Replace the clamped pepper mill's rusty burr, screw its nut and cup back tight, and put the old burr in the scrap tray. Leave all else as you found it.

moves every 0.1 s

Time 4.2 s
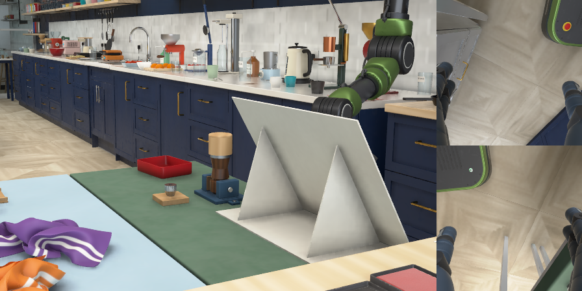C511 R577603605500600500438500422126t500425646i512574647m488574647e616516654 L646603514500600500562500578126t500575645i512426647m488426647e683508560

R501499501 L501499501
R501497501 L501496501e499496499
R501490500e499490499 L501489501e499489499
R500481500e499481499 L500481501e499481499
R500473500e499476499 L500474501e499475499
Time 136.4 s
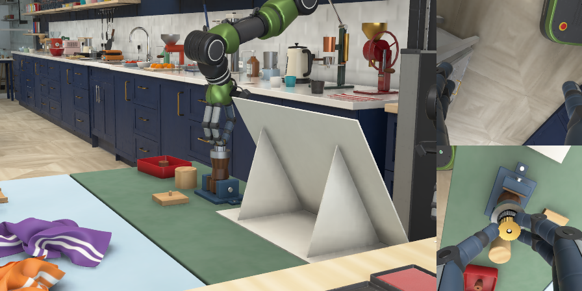C511 R503567617499600500436500423017t500481645i512514646m488515646e551478658 L625592556500600500562500578126t500575645i512426647m488426647e662496603

R499499501499574499500
R499499501499574500500
R499499501499574500500
R499499501498574500500
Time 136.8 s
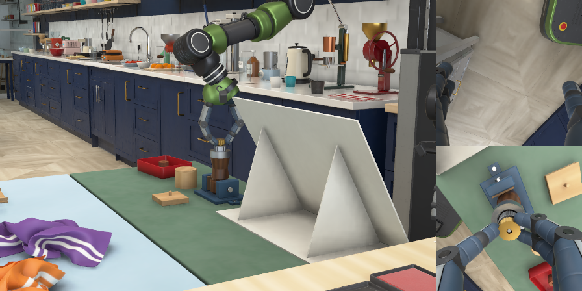C511 R503567617499600501401499485017t500481645i512514646m488515646e551482665 L625592556500600500562500578126t500575645i512426647m488426647e662496603

R499499501498575500500
R499499502498575500500
R500499502498575500500
R500499502498574500500
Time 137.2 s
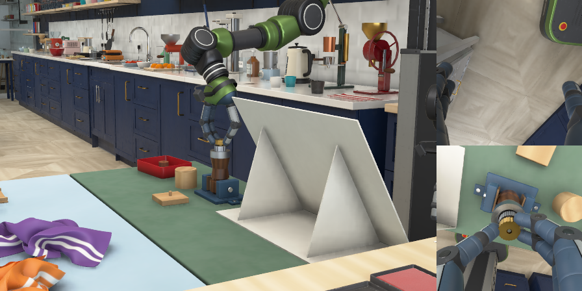C511 R503567617500600502429498571017t500481645i512514646m488515646e561492676 L625592556500600500562500578126t500575645i512426647m488426647e662496603

R500499501498574500500
R500499501498574501500
R500499501499574501500
R500499501499571502500
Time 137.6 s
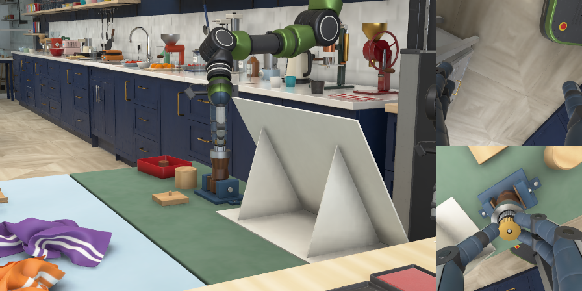C511 R503567617501600502505498600017t500481645i512514646m488515646e573499684 L625592556500600500562500578126t500575645i512426647m488426647e662496603

R501499501499567502500
R500499501498551502500
R500499500498531502500
hold
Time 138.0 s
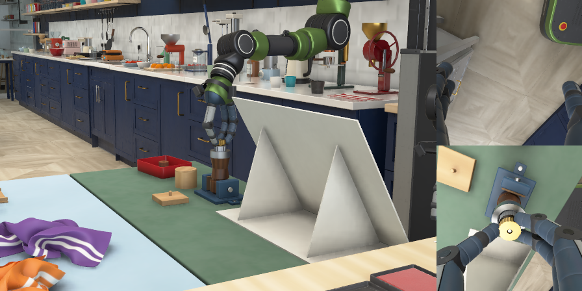C511 R503567617501600500562499578017t500481645i512515646m488516646e580501686 L625592556500600500562500578126t500575645i512426647m488426647e662496603

hold
hold
hold
R500499501500498500500t500511496i500493498m500493498
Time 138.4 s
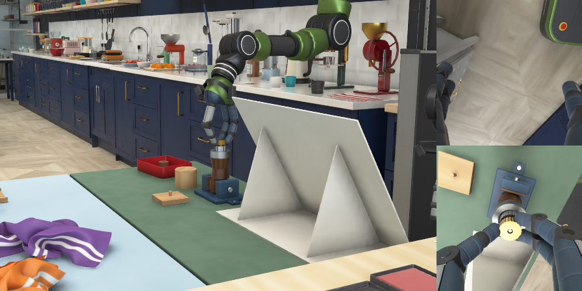C511 R503567617500600500565500576017t500482645i512515647m488516646e580502686 L625592557500600500562500578126t500575645i512426647m488426647e662496603

R501499501500494500500t500502499i500498499m500498499
R501499501500485500500t500499500i500501500m500501500
R501499501500474500500t500497500i500502500m500502500
R501499501500458500500t500497500i500503500m500503500
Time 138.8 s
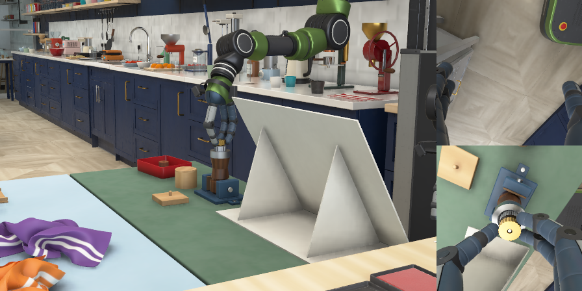C511 R503567617500600500550500587022t500479645i512517647m488518647e579501686 L625592556500600500562500578126t500575645i512426647m488426647e662496603

R501499501500445500500t500495500i500506500m500506500
R500499501499435500500t500495500i500506500
R500499500499430500500t500495500
R500499500499427500500t500499500
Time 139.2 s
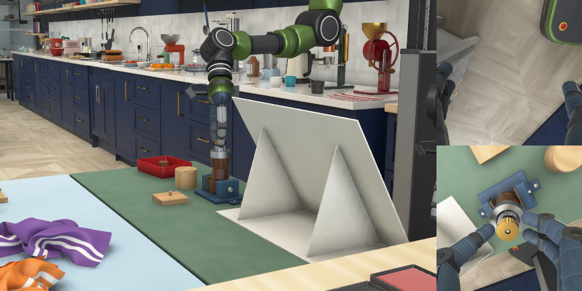C511 R503567618500600501491499600032t500474645i512523647m488523647e572499684 L625592556500600500562500578126t500575645i512426647m488426647e662496603

R500498499499426499500t500501500
R500498500499426499500
R501498500500427499500
R502498500500427499500
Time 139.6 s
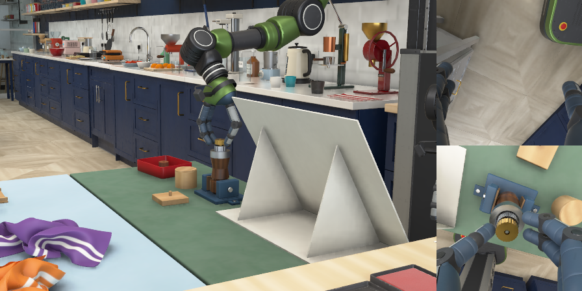C511 R502567617499600500415499552032t500475645i512524647m488524647e559491676 L625592556500600500562500578126t500575645i512426647m488426647e662496603

R502498500501427499500
R502497501501427499500
R502497501501427499500
R502497501501427500500
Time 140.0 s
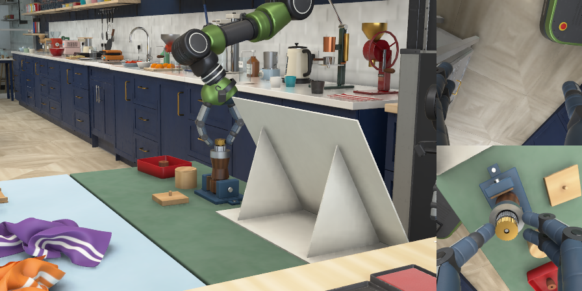C511 R502567617500600499401499484032t500475645i512524647m488524647e550481665 L625592556500600500562500578126t500575645i512426647m488426647e662496603

R502498501501426500500
R502498501502426501500
R502498501502426501500
R502498501501427501500
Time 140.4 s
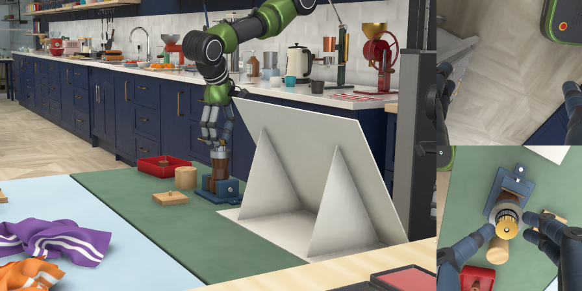C511 R502567617501600499454499411032t500475645i512524647m488524647e552478658 L625592556500600500562500578126t500575645i512426647m488426647e662497603

R502498502501427501500
R501499502501427501500
R501499502501426502500
R501499502501426502500
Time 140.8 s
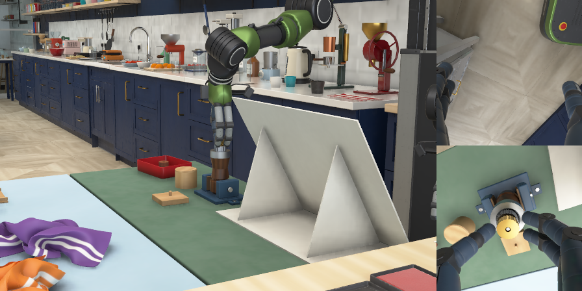C511 R503567617501600499534499406032t500475645i512524647m488524647e563487662 L625592556500600500562500578126t500575645i512426647m488426647e662497603

R501499502500426502500
R501498502500426502500
R500499502500427502500
R500498501499427502500
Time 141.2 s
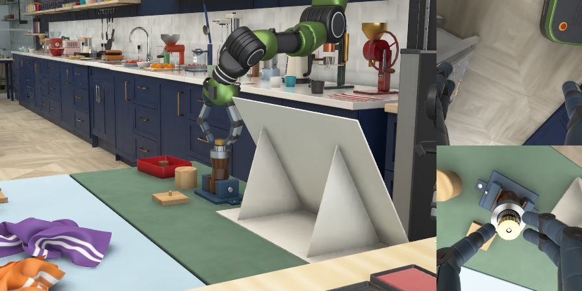C511 R503567617502600501592499461032t500475645i512524647m488524647e574497673 L625592556500600500562500578126t500575645i512426647m488426647e662496603

R500499501499427502500
R500498501498429501500
R499498501498432502500
R498498500498447502500
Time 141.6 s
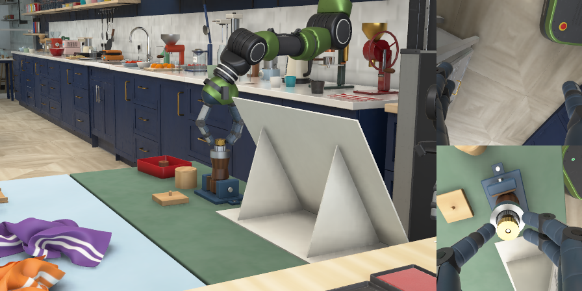C511 R503567618502600501592498538032t500475645i512524647m488524647e580501683 L625592556500600500562500578126t500575645i512426647m488426647e662496603

R498498500498468502500
hold
hold
hold
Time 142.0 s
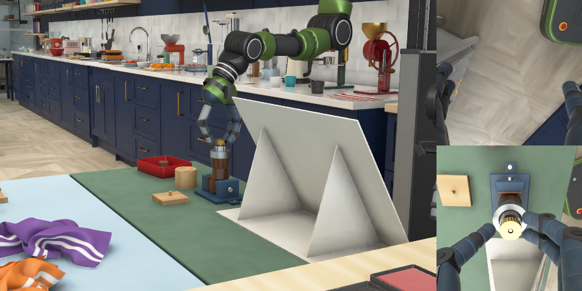C511 R502567617500600500583500555032t500475645i512524647m488524647e581502685 L625592556500600500562500578126t500575645i512426647m488426647e662496603

hold
Rt500504500i500494499m500495500
hold
Rt500504500i500494500m500495500
Rt500504500i500495500m500495500
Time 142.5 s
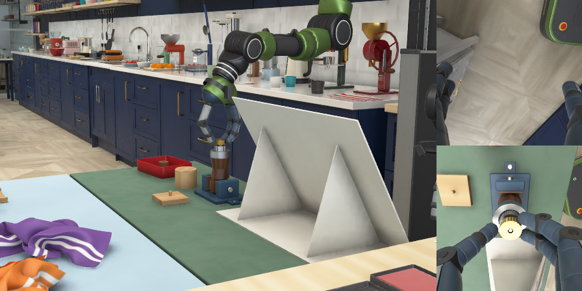C511 R502567617500600500583500555024t500478645i512518646m488520647e581502685 L625592556500600500562500578126t500575645i512426647m488426647e662496603

Rt500504500i500496500m500495500
Rt500504500i500495500m500500499
Rt500504499i500496499m500496499
Rt500512495i500490496m500489496
Rt500514494i500489495m500487496
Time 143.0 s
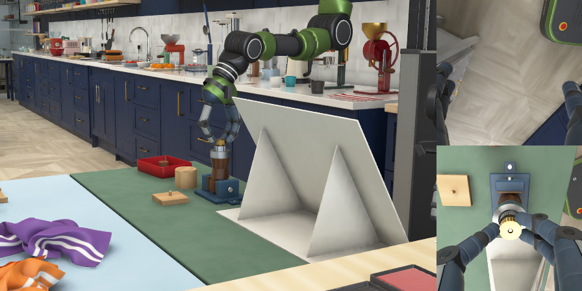C511 R502567617500600500584500555018t500481645i512516647m488518647e581502685 L625592556500600500562500578126t500575645i512426647m488426647e662496603

hold
R501499500500502500500t500513495i500489496m500487496
R501499500500512500500
R502499500500525500500
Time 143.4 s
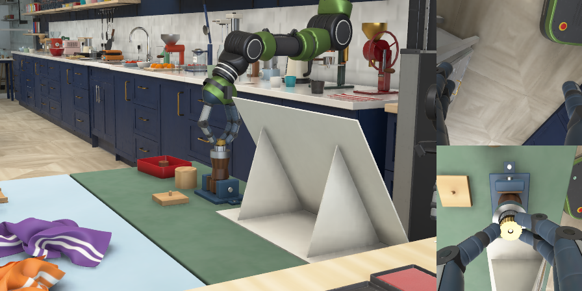C511 R502567617500600500585500552017t500482645i512515646m488517647e581502685 L625592556500600500562500578126t500575645i512426647m488426647e662496603

R502499500500541500500t500514495i500488496m500486495
R502499500500554500500t500516493i500487495m500485494
R501499500500562501500t500519492i500486494m500484494
R501499500500565501500t500520491i500485494m500483493
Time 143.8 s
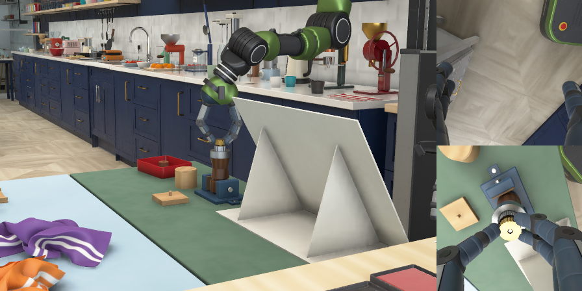C511 R503567618501600500600499503016t500482645i512514646m488517646e579500681 L625592557500600500562500578126t500575645i512426647m488426647e662496603

R501499499501566501500
R500499499501566501500
R500499499501566501500
R500499499501566501500
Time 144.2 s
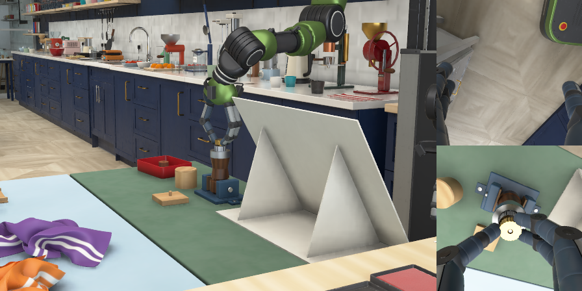C511 R503567618500600499576499435016t500482644i512514646m488516646e572495671 L625592557500600500562500578126t500575645i512426647m488426647e662496603

R499499499501567500500
R499499499501566500500
R499498499501561500500
R498498500501554500500
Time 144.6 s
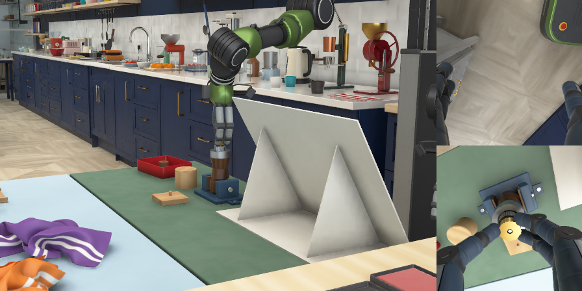C511 R503567618500600500514500401016t500482644i512514646m488516646e562486661 L625592557500600500562500578126t500575645i512426647m488426647e662496603

R498498500500544500500
R498498500500534500500i500487494m500485494
R498498501500521500500
R498498501500511500500
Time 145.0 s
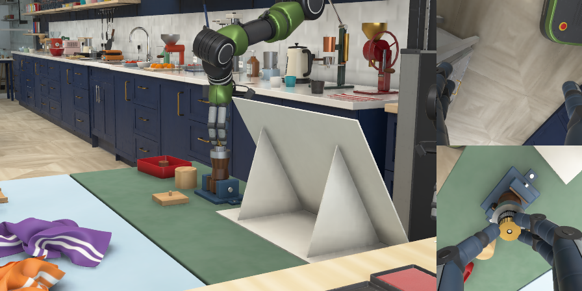C511 R503567617500600500472500404016t500482644i512513646m488516646e556481658 L625592556500600500562500578126t500575645i512426647m488426647e662496603

hold
hold
hold
R498498501499508500500
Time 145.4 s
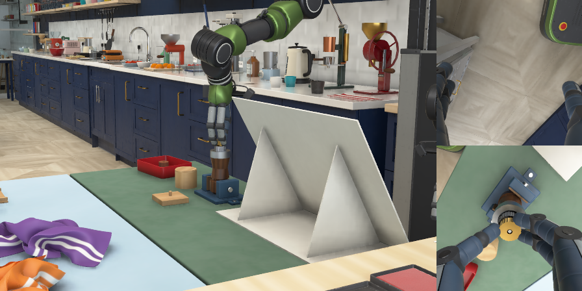C511 R503567617500600501469501405016t500482644i512513646m488516646e555481658 L625592556500600500562500578126t500575645i512426647m488426647e662496603

R498498501499514500500
R498498501500517500500
R498498501500516501500
R498498501500511501500
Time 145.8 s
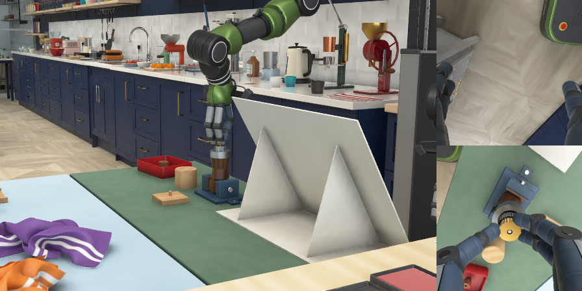C511 R503567617500600500454501411016t500482644i512513645m488516646e553479657 L625592556500600500562500578126t500575645i512426647m488426647e662496603

hold
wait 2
Rt500515494i500491497m500488496
R497496501500498500500t500505498i500497499m500496499
R497496501500482500500t500499500i500501500m500501500
